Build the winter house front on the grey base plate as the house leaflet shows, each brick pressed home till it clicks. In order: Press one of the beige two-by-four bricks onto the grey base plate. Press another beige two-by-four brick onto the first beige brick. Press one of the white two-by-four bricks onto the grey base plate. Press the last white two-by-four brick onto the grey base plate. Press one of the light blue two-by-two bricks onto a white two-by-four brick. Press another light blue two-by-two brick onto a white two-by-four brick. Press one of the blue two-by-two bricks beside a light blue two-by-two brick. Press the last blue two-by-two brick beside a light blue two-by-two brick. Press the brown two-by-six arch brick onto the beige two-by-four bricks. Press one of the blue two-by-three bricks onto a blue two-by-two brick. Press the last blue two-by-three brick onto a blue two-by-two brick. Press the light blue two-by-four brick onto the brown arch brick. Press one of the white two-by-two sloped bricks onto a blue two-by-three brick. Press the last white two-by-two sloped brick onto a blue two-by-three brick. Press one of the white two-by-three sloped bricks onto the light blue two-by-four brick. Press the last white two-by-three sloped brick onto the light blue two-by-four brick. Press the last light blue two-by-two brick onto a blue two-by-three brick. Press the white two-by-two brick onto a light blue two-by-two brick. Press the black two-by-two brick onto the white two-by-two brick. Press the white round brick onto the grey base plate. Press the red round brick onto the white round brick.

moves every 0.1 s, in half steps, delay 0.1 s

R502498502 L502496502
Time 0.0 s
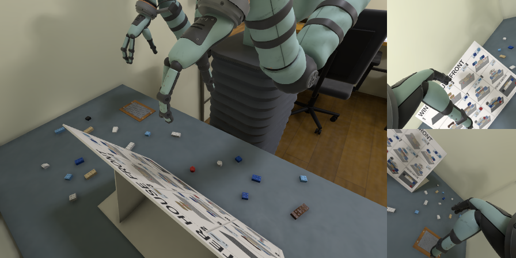C543 R456560403500600500429500430080t513490603i518589604m503590605e505574448 L496543312500600500571500570081t513510603i518411604m503410605e555553351

Re493502507
Re484502514
R500496502
hold
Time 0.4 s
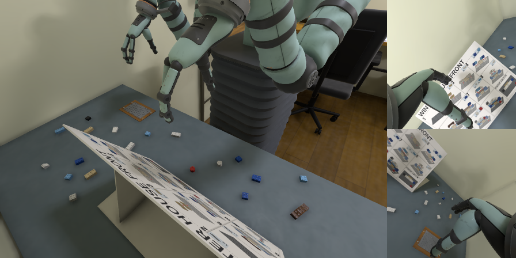C543 R456560403500600500429500430080t513490603i518589604m503590605e504574449 L496543312500600500571500570081t513510603i518411604m503410605e555553351

hold
hold
B500501502
B500504511
B499509527
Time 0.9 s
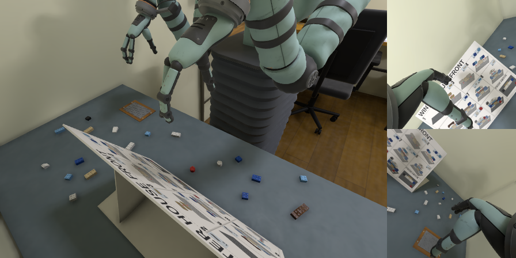C543 R456560403500600500429500430080t513490603i518589604m503590605e504574449 L497543312500600500571500570081t513510603i518411604m503410605e555553351

B498514543
B497517555
B496520563
B496522567
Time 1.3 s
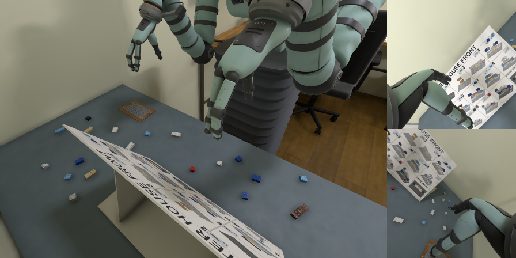C543 R465561387500600500438500422080t513490603i518589604m503590605e507574439 L516543302500600500562500578081t513510603i518411604m503410605e570553348

B497521565
B497519558
B498516548
R497498505 B499511534
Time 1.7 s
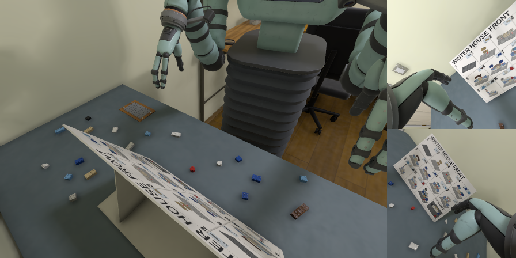C543 R485560364500600501454500411080t513490603i518589604m503590605e515574423 L552543290500600500546500589081t513510603i518411604m503410605e595553346

B499505518
hold
hold
hold
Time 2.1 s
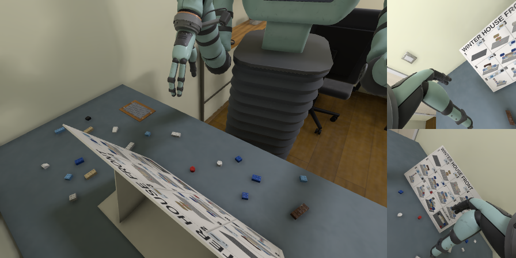C543 R492560357500600500460500408080t513490603i518589604m503590605e518574418 L564543288500600500540500592081t513510603i518411604m503410605e603553346

hold
hold
hold
hold
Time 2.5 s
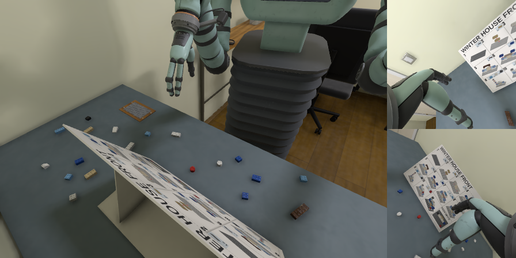C543 R491560357500600500460500408080t513490603i518589604m503590605e518574418 L563543288500600500540500592081t513510603i518411604m503410605e603553346

hold
L501498504
L506506511e518508500
L515518520e536518501
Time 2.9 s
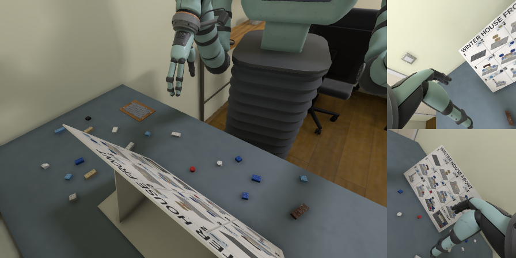C543 R491560357500600500460500408080t513490603i518589604m503590605e518574418 L563543288500600500540500592081t513510603i518411604m503410605e603554346

L524532529e553528507
L532544540e572534512
L538558553e582542527
L545572563e582552552
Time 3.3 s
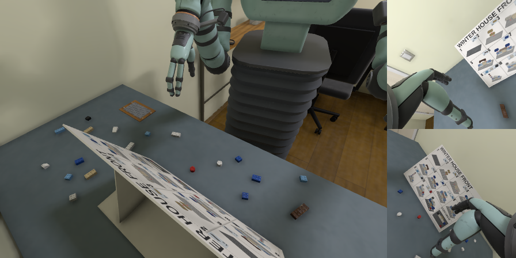C543 R491560357500600500460500408080t513490603i518589604m503590605e518574418 L568550294500600500540500592081t513510603i518411604m503410605e615560349

L550582568e582554570
L552586574e582550586
L555588575e582542598
L554588573
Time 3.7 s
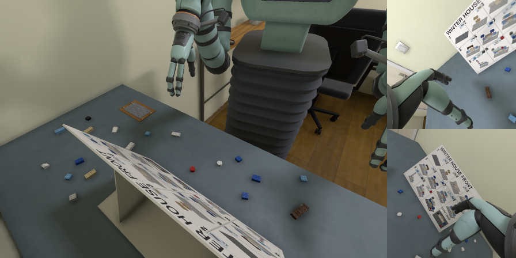C543 R492560357500600500460500408080t513490603i518589604m503590605e518574418 L578568309500600500540500592081t513510603i518411604m503410605e633571364

L554588573
L554588573
L554588573
L554586573
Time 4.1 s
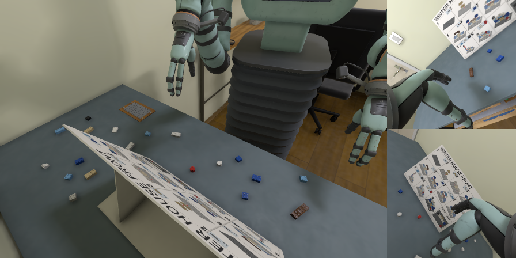C543 R492560357500600500460500408080t513490603i518589604m503590605e518574418 L590588325500600500540500592081t513510603i518411604m503410605e654574386

L554586573e582464582
L554586571e572458573
L554588571e558458571
L552584570e545460565
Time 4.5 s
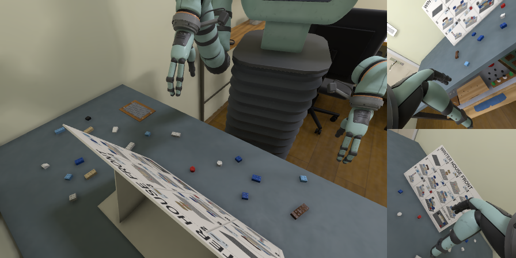C543 R492560357500600500460500408080t513490603i518589604m503590605e518574418 L602608341500600500540500592081t513510603i518411604m503410605e671567405

L547576562
L542566555
L536556546
L529544536
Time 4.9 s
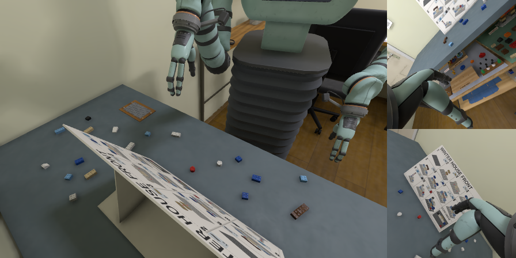C543 R492560357500600500460500408080t513490603i518589604m503590605e518574418 L612626356500600500540500592081t513510603i518411604m503410605e679559418

L522532527
L515522520
L507512509
hold
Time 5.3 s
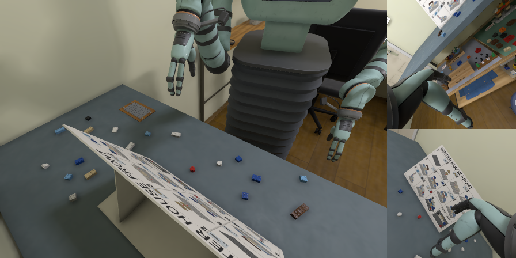C543 R492560357500600500460500408080t513490603i518589604m503590605e518574418 L617634362500600500540500592081t513510603i518411604m503410605e679557424

hold
hold
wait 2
L498494502
hold
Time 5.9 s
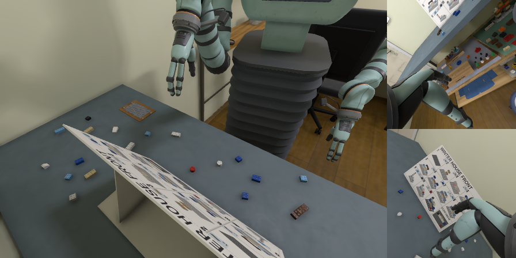C543 R492560357500600500460500408080t513490603i518589604m503590605e518574418 L618635362500600500540500592081t513510603i518411604m503410605e679557424

hold
hold
R498502500 L500502500
R498514500e469518510 L500512500e488516516
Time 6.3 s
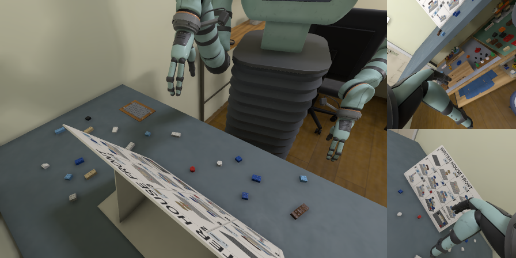C543 R492560357500600500460500408080t513490603i518589604m503590605e518574418 L617635363500600500540500592081t513510603i518411604m503410605e679557424

R500528500e451536513 L500526500e479534527
R498542500e451546513 L498540502e477544527
R498550500e444546522 L498548502e475546524
R498550500e450544519 L500546500e478544517
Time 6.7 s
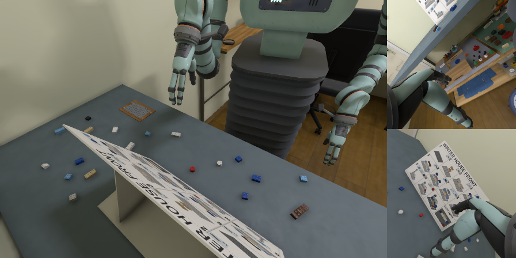C543 R492568357500600500460500408080t513490603i518589604m503590605e509580421 L618642363500600500540500592081t513510603i518411604m503410605e675563428

R500544500e461540509 L500540500e484542512
R500540500e464540505 L500540500500500500500e485540510
R500538500e466538503 L500540500e485540510
R500538500e466538501 L500538500e485538510
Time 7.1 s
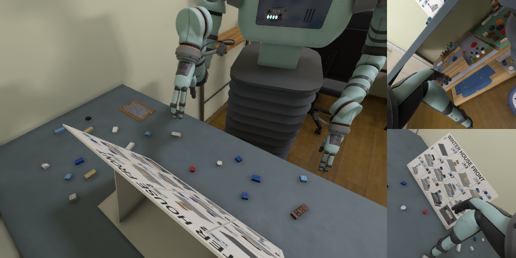C543 R492579357500600500460500408080t513490603i518589604m503590605e499590425 L618653363500600501540499592081t513510603i518411604m503410605e671573431

R500538502e470538500 L498536500e485538510
R498534502e469538496 L500534500e484536512
R498524502e460532487 L500526500e486532514
R500510500e445508495 L500512500e487520512
